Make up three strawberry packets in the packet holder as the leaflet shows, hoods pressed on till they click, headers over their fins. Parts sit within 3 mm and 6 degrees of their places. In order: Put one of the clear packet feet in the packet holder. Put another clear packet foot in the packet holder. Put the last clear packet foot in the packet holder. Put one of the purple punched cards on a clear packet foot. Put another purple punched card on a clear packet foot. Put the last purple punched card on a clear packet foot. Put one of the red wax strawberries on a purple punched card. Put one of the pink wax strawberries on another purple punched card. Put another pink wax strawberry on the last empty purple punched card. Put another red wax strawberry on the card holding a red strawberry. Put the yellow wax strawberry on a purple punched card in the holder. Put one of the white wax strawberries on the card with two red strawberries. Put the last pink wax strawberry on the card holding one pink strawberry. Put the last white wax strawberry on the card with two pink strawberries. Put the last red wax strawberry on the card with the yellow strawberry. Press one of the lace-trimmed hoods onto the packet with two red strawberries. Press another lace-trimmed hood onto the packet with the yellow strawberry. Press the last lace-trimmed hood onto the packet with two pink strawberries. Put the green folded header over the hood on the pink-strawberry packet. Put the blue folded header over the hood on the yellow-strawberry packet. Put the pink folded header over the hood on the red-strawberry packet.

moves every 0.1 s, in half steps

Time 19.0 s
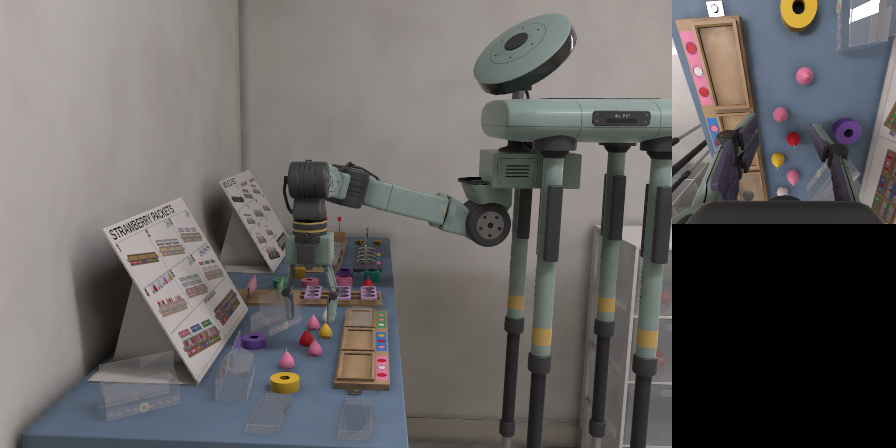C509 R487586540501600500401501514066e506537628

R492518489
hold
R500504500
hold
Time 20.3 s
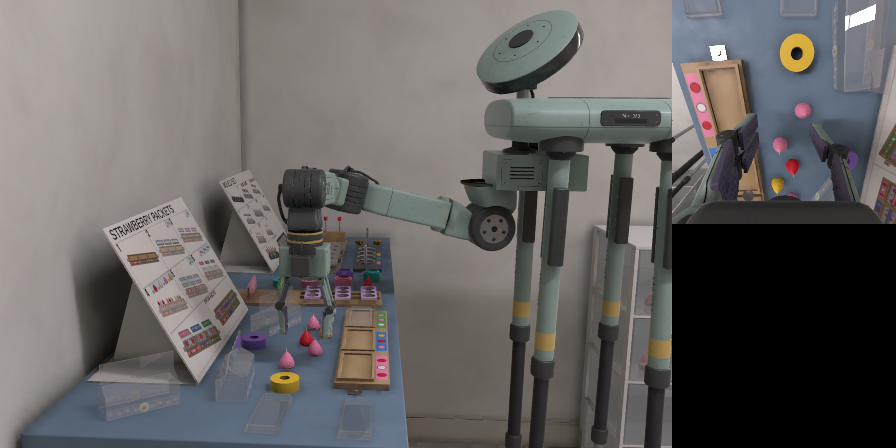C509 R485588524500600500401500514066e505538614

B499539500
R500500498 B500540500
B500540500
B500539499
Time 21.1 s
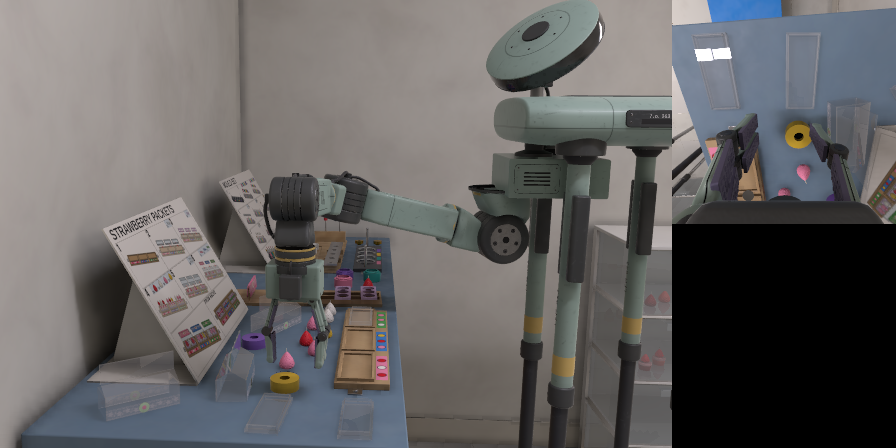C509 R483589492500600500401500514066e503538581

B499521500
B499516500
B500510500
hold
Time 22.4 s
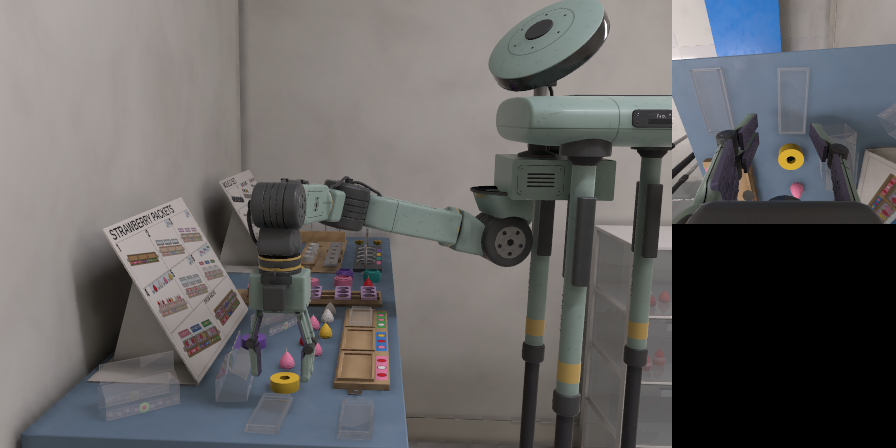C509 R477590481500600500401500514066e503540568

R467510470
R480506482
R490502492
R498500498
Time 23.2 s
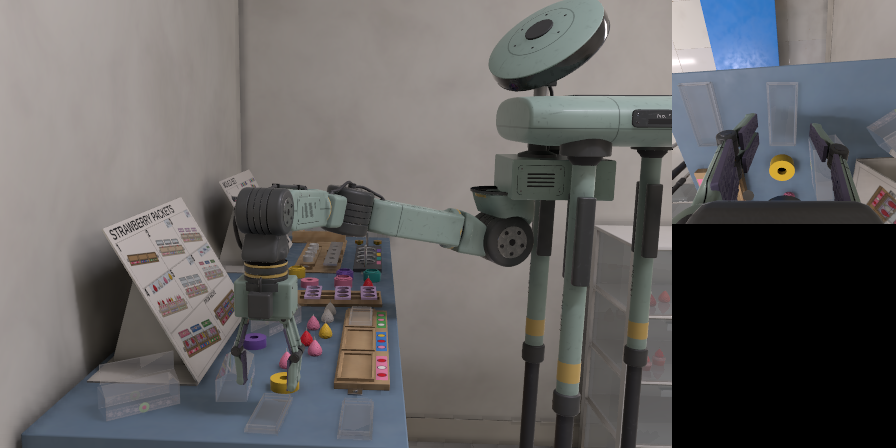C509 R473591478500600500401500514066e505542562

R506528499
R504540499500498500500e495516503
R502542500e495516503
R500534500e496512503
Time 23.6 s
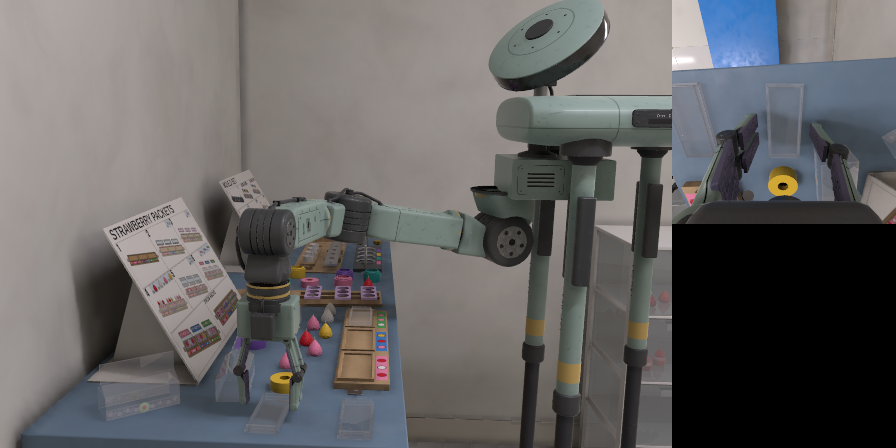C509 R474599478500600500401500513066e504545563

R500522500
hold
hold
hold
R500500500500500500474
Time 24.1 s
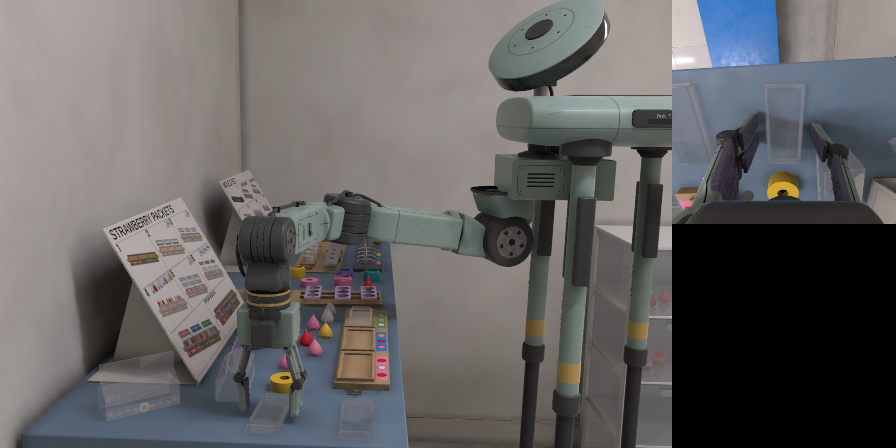C509 R474601478500600500401500514066e504546563

hold
hold
hold
hold
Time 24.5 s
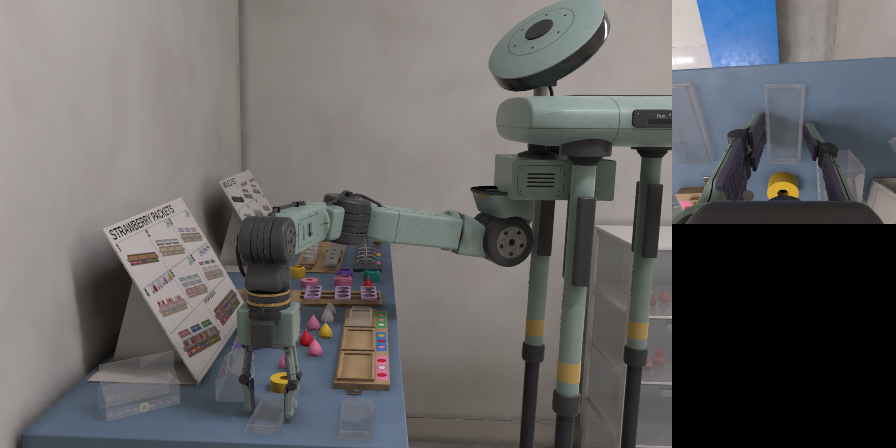C509 R474601477500600500401500514045e504546563

hold
hold
hold
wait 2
R500486500
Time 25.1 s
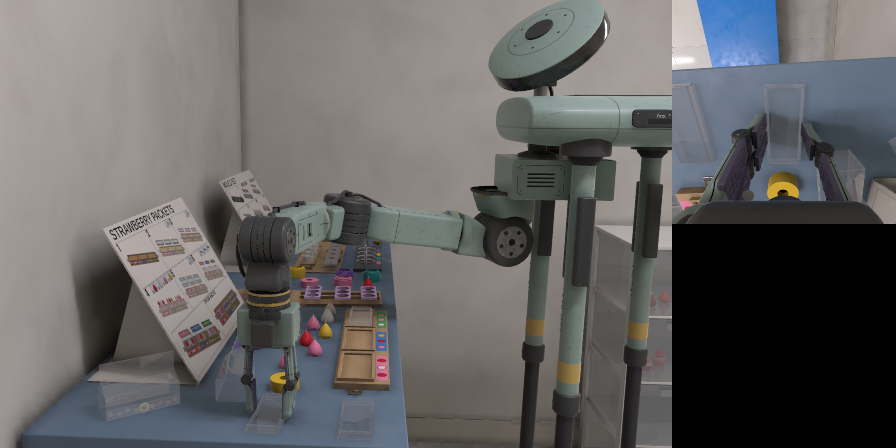C509 R474601478500600500401500514043e504546563

R500466502
R511444512
R522434528
R540446549502498500500e493464558
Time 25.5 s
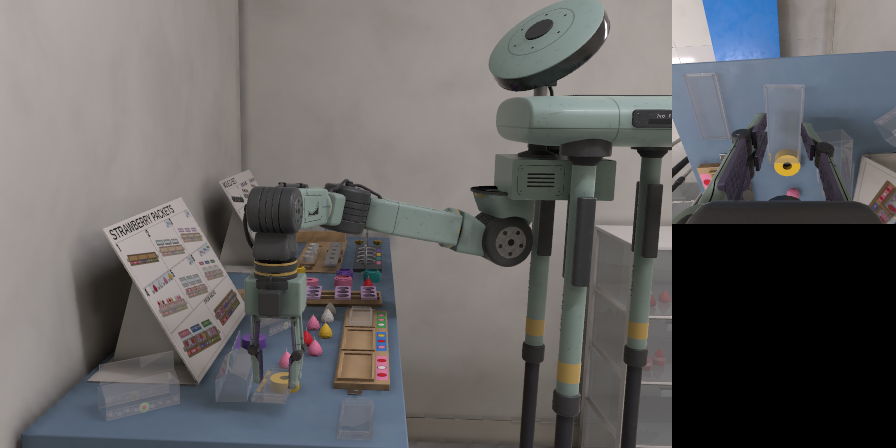C509 R477589482499600499401499513043e503541566

R556466568502496498500e490468582
R565484579e490480592
R570492584502498498500e492488595
R572494586502496498500e498490594
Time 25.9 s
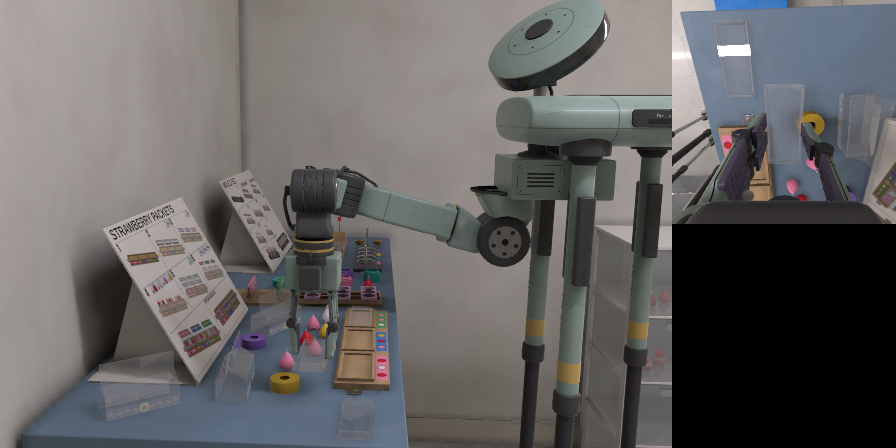C509 R492586499499600500401499511043e501536586

R572494586e503490589
R569500582502498498500e506496582
R562510573502496498500e508502572
R545530554e504512552
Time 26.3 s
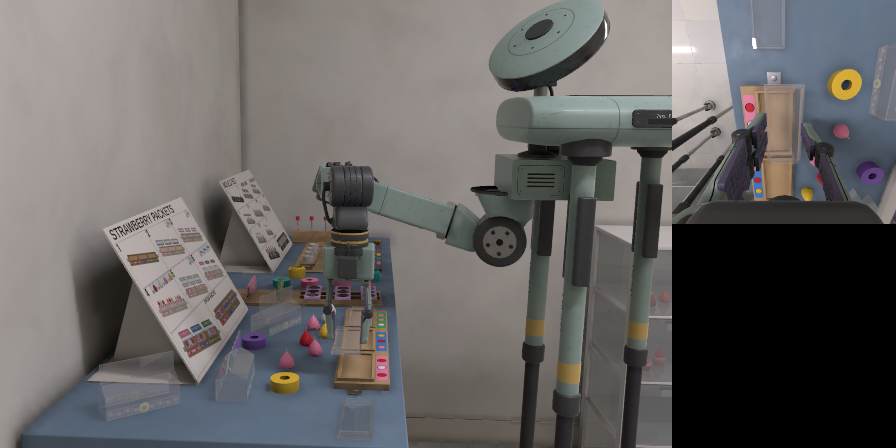C509 R505587516499600500400499508043e503535604

R529544533e500518533
R513540516
R505528505
hold
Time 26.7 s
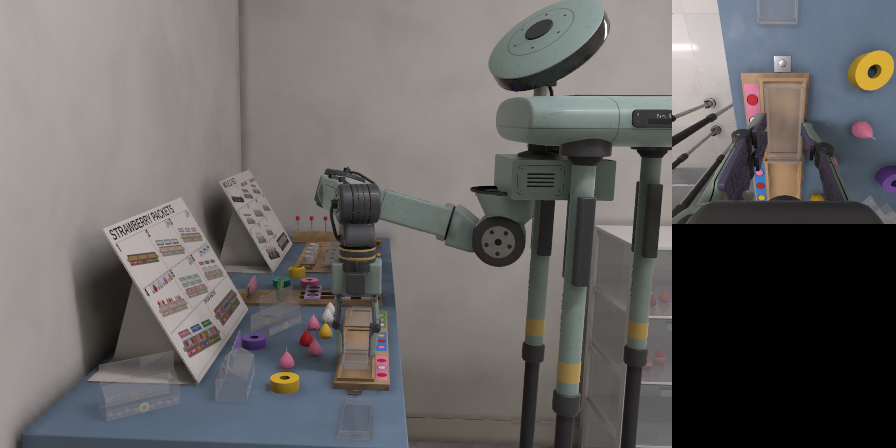C509 R508594519500600500400500508043e502538609

R500504500
R500500500
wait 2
R500502500
R500508500
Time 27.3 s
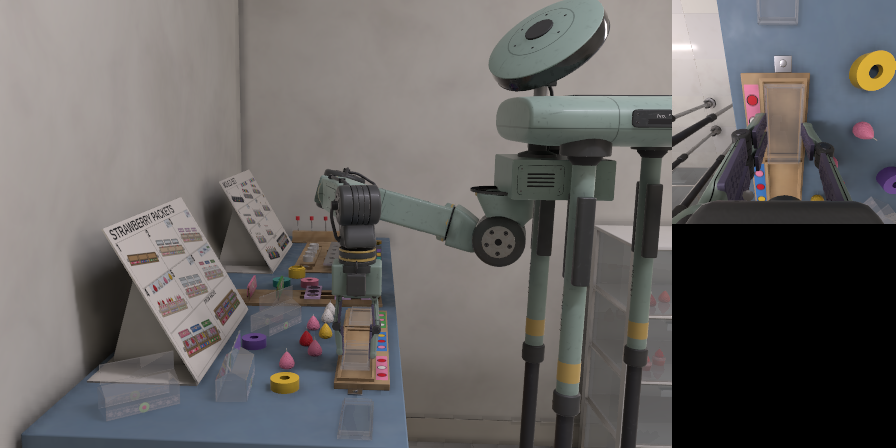C509 R508595519500600500400500508043e502538609

R502512500
R502510500
R500510502
R500512502
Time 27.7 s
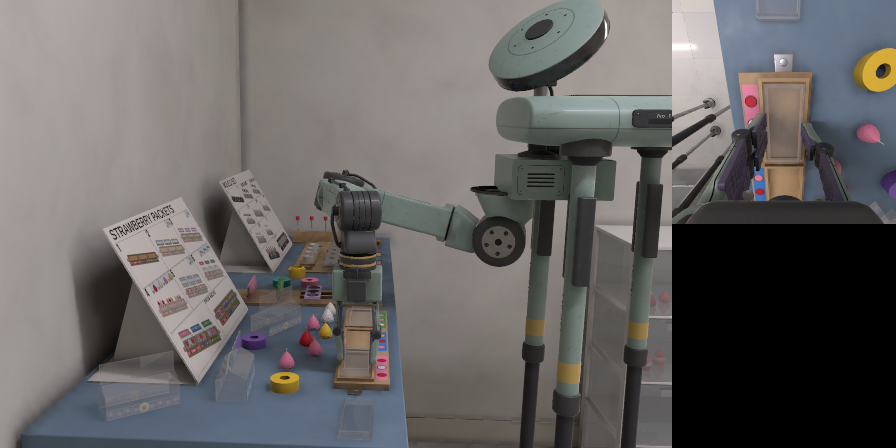C509 R508597519500600500400500508043e502540609

R500512500
hold
R500502500500500500511
hold
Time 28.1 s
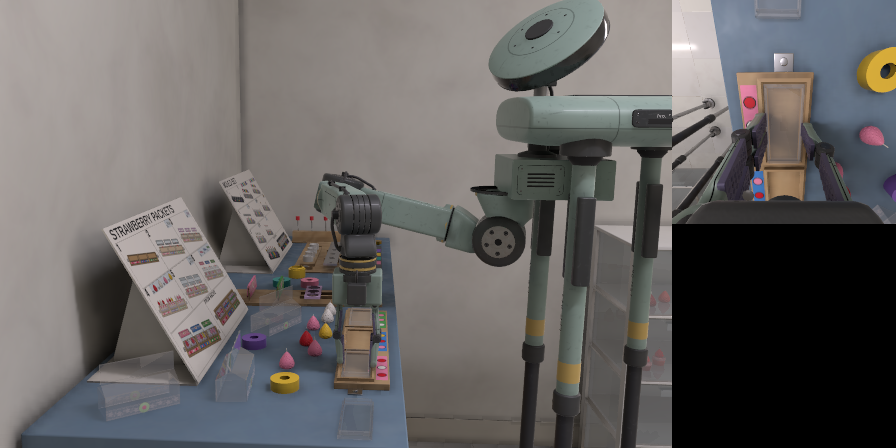C509 R508598519500600500400500508046e502541609

hold
hold
hold
hold
R500486498
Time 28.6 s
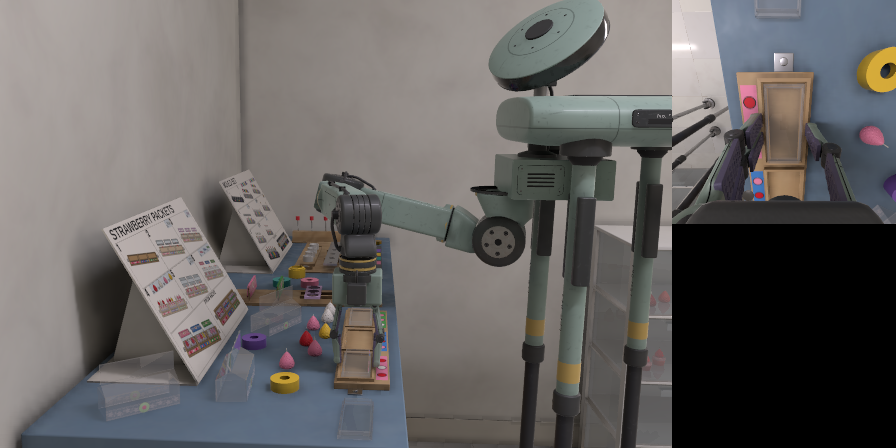C509 R508598519500600500400500508054e502541609

R499470494500500500511
R500460478e502476477
R499458455e499474455
R498468427e496482427
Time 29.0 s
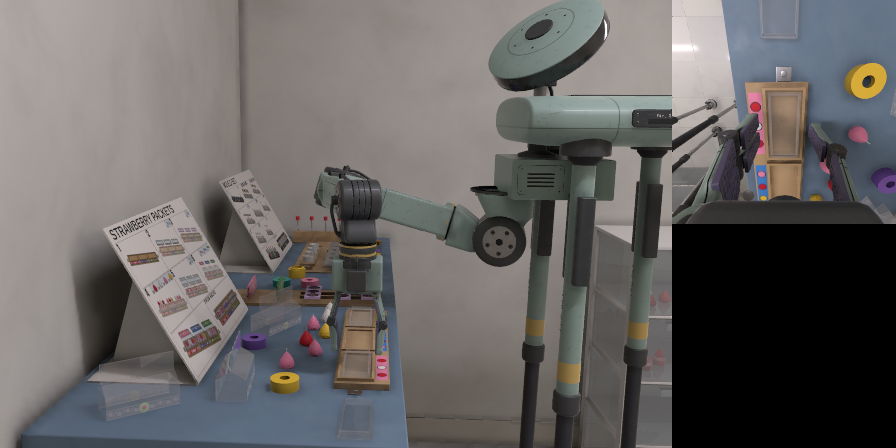C509 R508591514500600500400500508066e502536604

R495482405e495490403
R494492397500498500500e498496398
R496494397e504500399
R496496397e511502400
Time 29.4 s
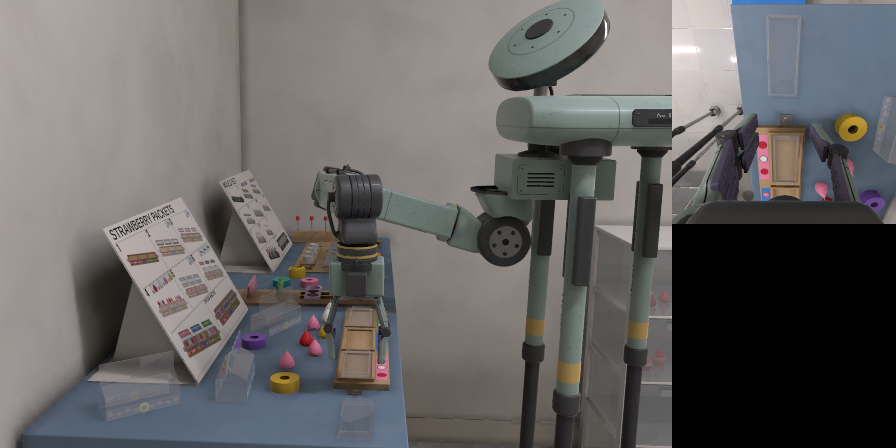C509 R507588492501600501400501507066e502535582

R495498405e515504409
R496504419e515506424
R497514442e512512447
R497518466e506510470
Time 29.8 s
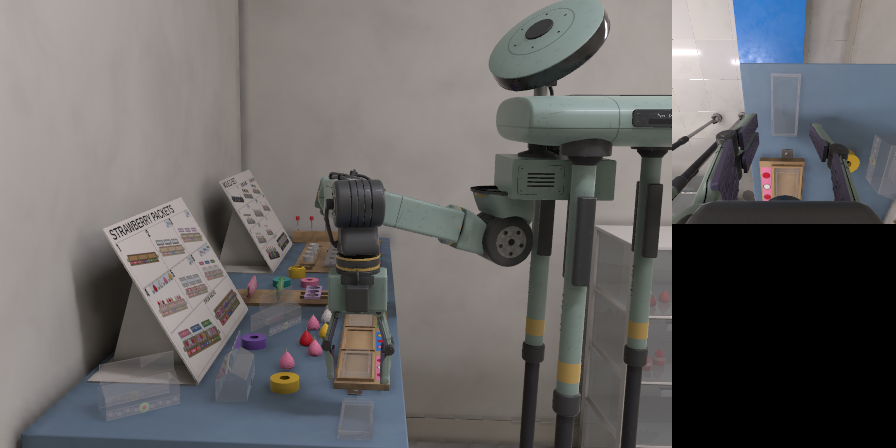C509 R507588475501600501400501507066e505537564

R497518486
R499510496
hold
R500502500
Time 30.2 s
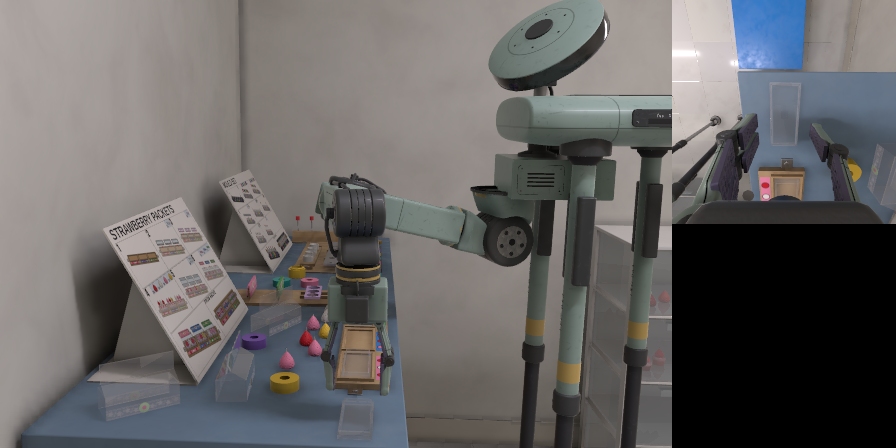C509 R507591473500600500400500507066e505538563

hold
hold
hold
R498514500500502500500
R498530500500504500500
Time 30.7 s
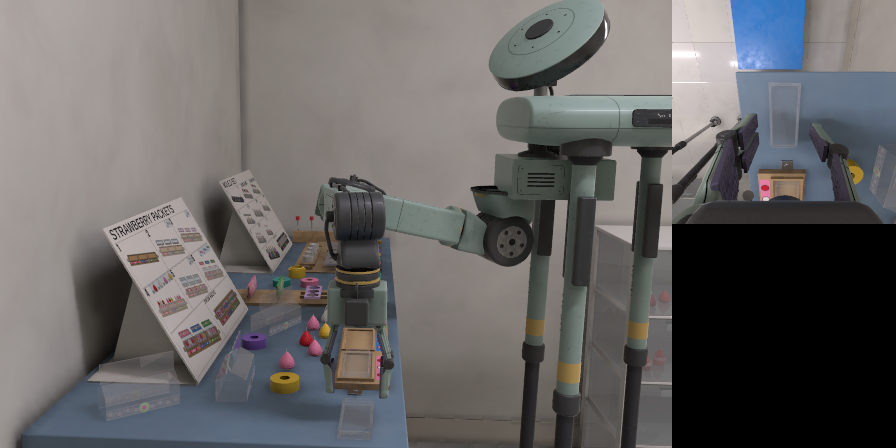C509 R506593473500600500400500509065e505538563

R498540500
R500540502
R500532502
R500520500
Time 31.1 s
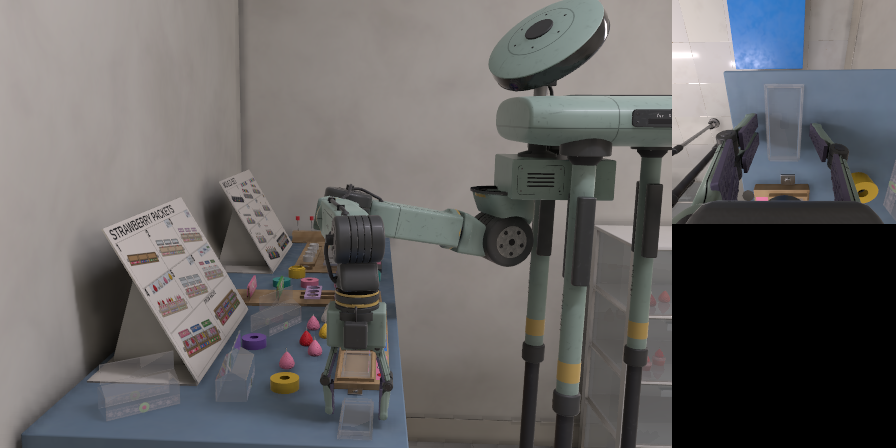C509 R506601473500600500400500509066e504543564

R500510500
hold
hold
R500500500500500500474
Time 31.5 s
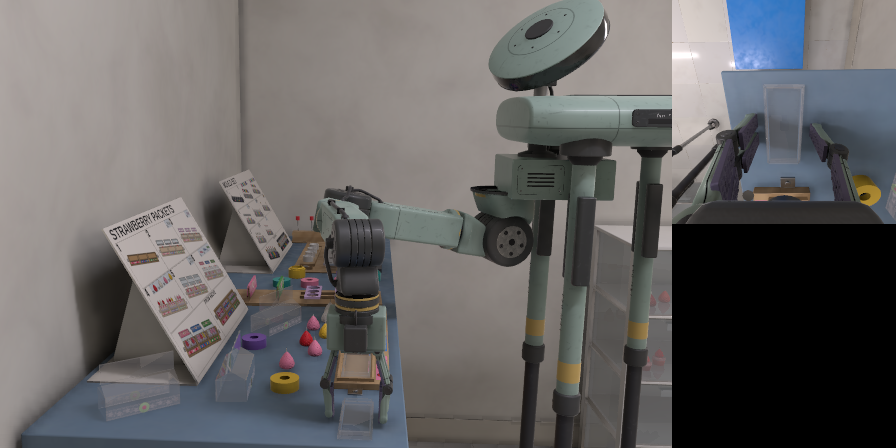C509 R506602473500600500400500509066e504544564

hold
hold
hold
hold
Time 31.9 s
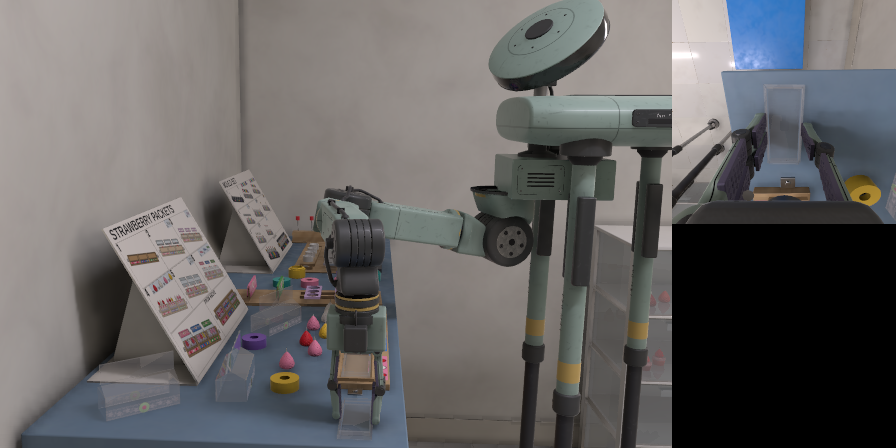C509 R506602473500600500400500509044e504544564

hold
hold
hold
R500484500e503486504
R501468504e504478507
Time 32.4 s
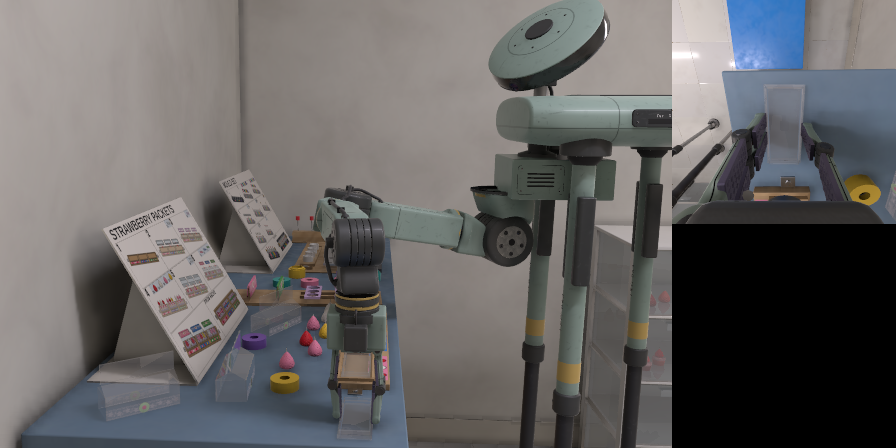C509 R506600473500600500400500509043e504543564

R500448520e501472516
R502438540e498466539
R503446569e491470567
R506466593e487482590
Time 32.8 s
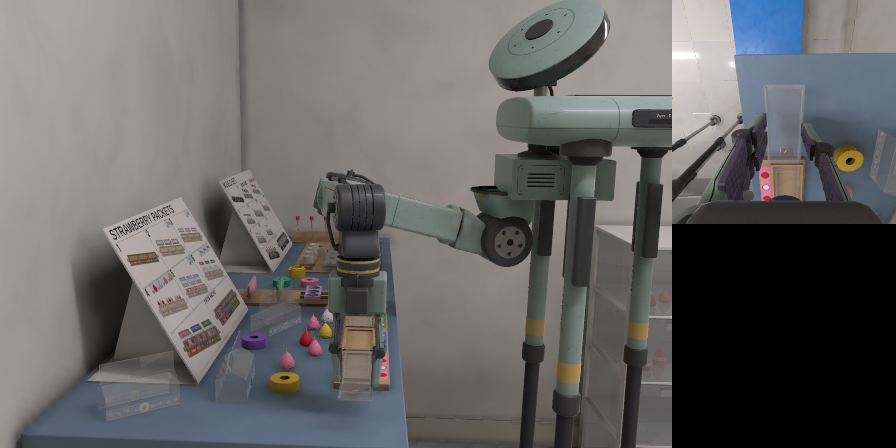C509 R507590479500600499400500509043e503536572

R507484605e490488602
R507494607502498498500e494494605
R508496611e501496606
R507498609e507500605
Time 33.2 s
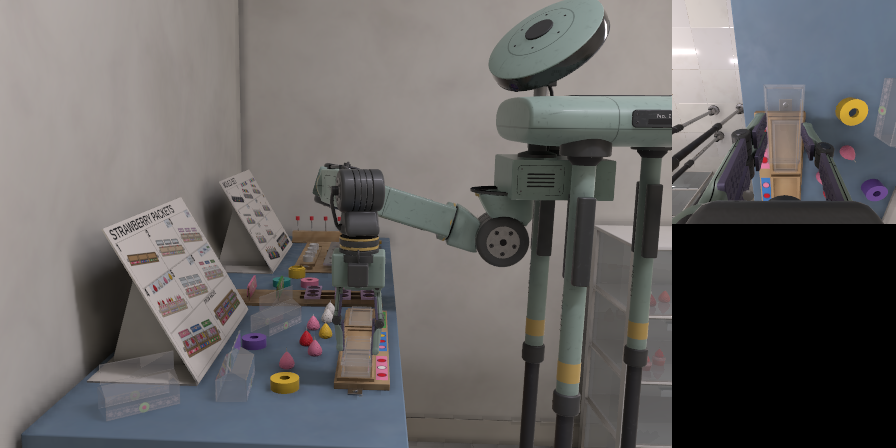C509 R508586505500600499400500508043e502534596

R507498609e513502606
R505498609e519506606
R507498609e527508605
R508500611e535510605
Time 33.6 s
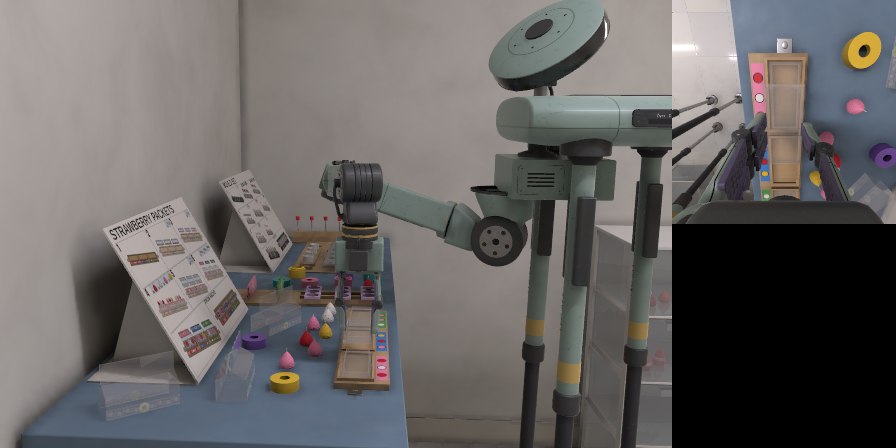C509 R510586529500600499400500508043e506535620

R507506605
R505516597
R504532573
R503542546
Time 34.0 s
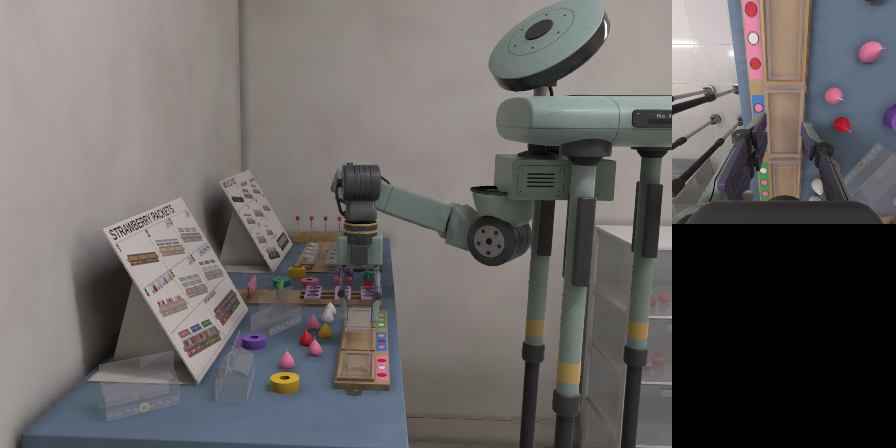C509 R511589549500600499400500508043e514541639

R502536522e511516524
R500524508
R500512502
hold
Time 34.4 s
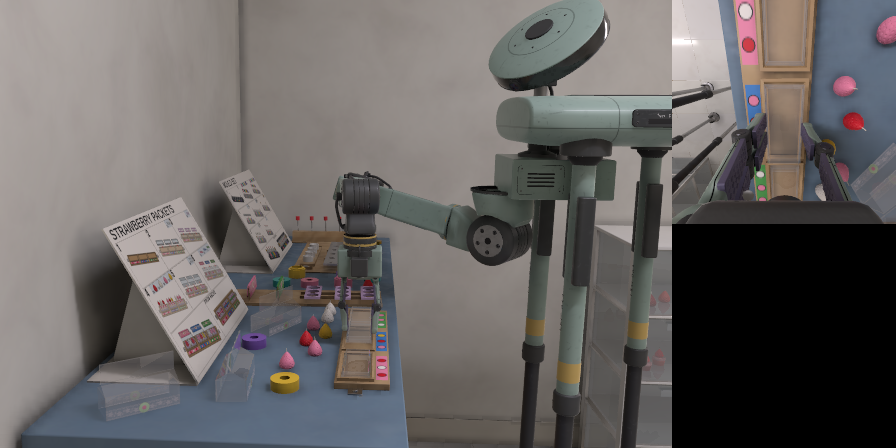C509 R511595552501600500400500508043e515543642

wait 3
R500502500
R498508500
R498512500
R500512500
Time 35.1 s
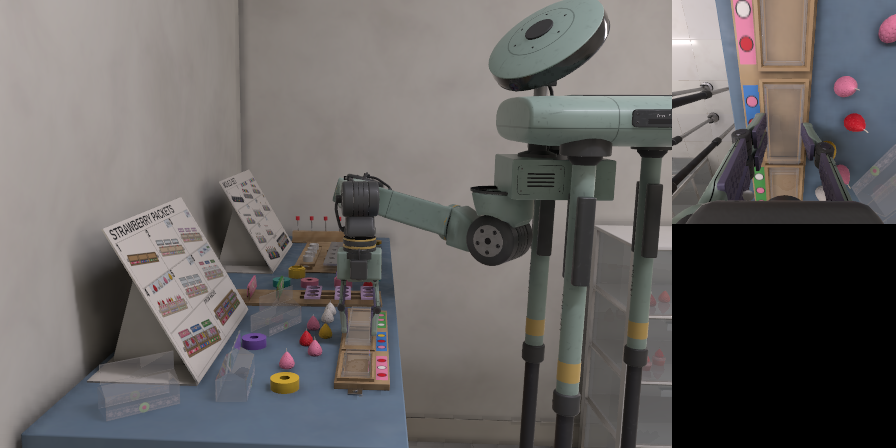C509 R511596552500600500400500508043e515544642

R500510500
R500510500
hold
R500502500500498500511
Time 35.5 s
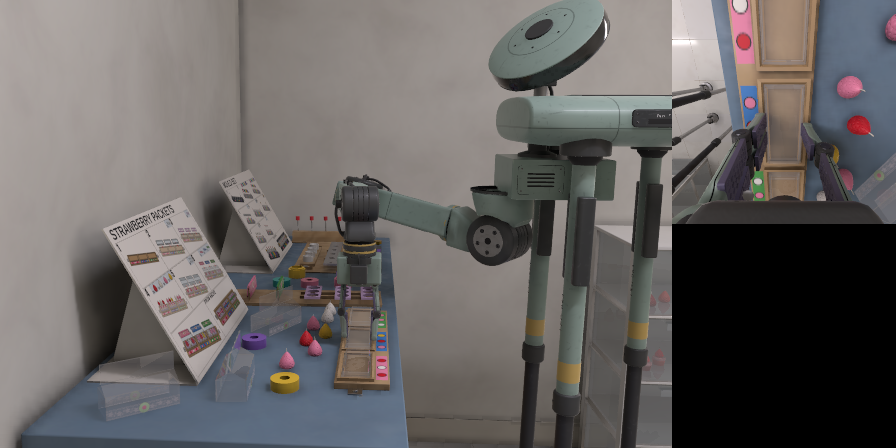C509 R511598552501600500400500508043e515545642

hold
hold
hold
hold
hold
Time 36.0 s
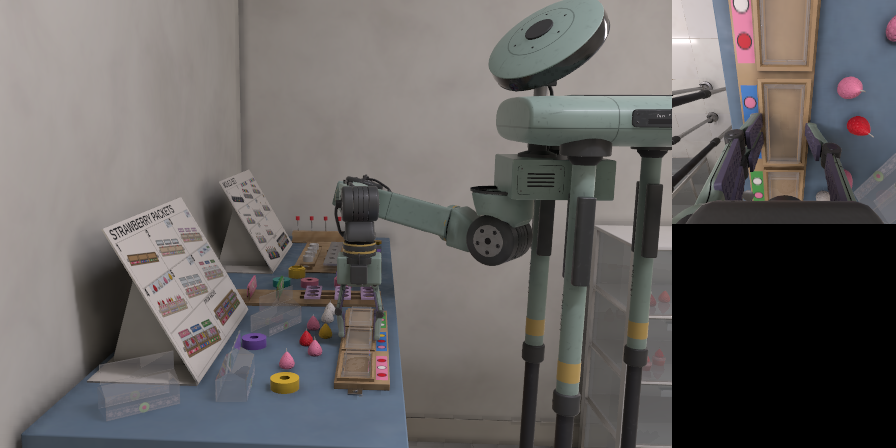C509 R511598552501600500400501507054e515545642

R500486502
R499472506
R492462530
R483460556e540488549
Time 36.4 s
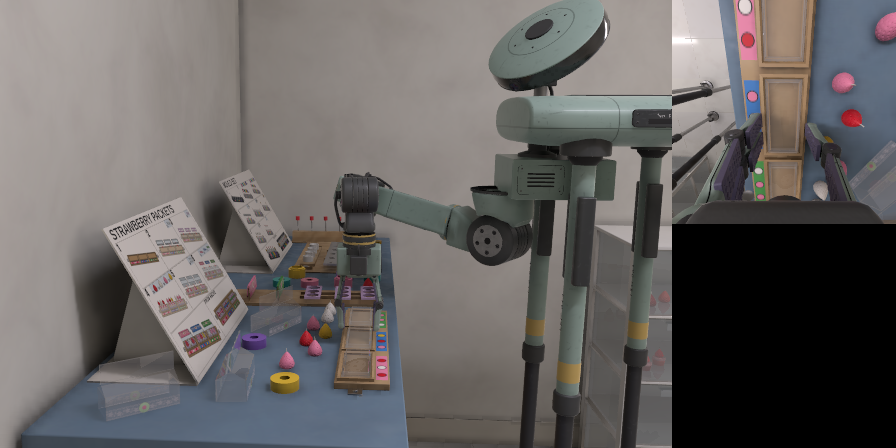C509 R510593555500600500400500507055e517544645

R477472580
R472484597e572498575
R471492602500498500500e584486573
R470494604e580498564
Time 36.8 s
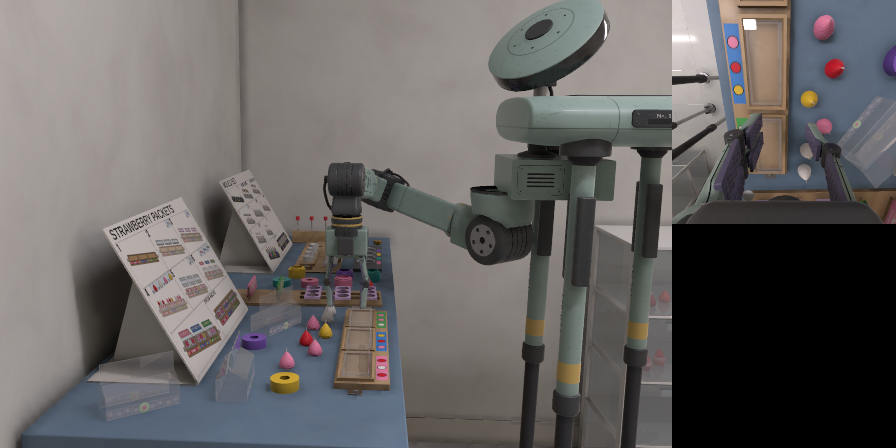C509 R504589575500600499400500507054e532542660

R470496604e574510555
R470498606e581488547
R470498606502498500500e577484540
R471496602e561504531
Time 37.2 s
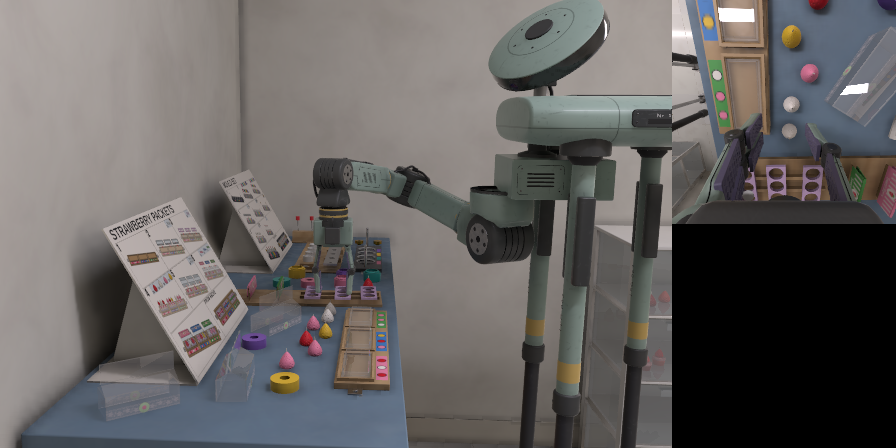C509 R498588595501600499400501506055e549542671

R469496602e560494525
R469496602500498502500e561480518
R473498599e548494515
R472502595e533508512
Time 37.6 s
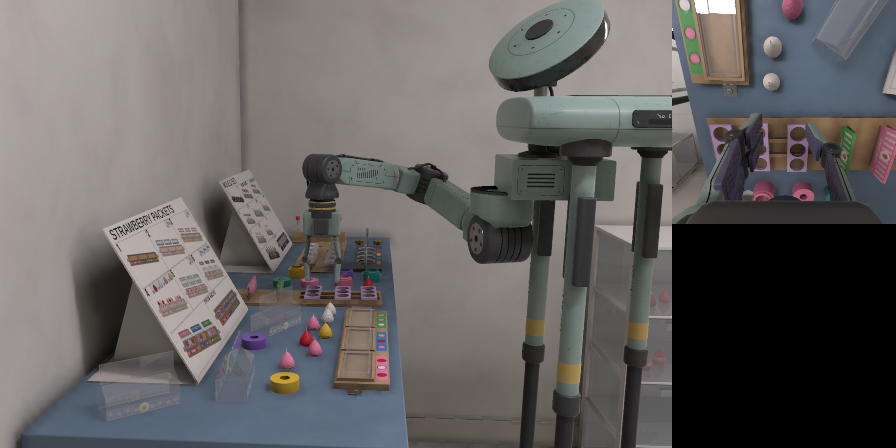C509 R491587620500600499400500504054e562541675

R477510578e524510509
R482514561
R489516537
R495516517
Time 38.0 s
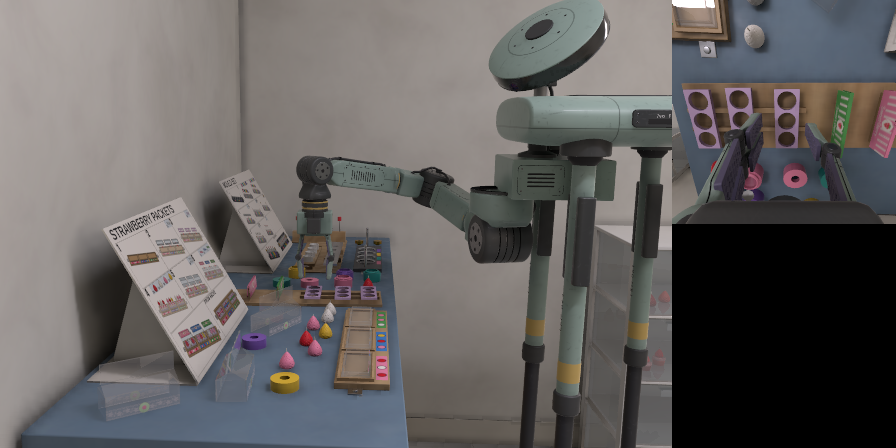C509 R487590634500600499400500504055e565544677

R499510504
hold
hold
R496510501
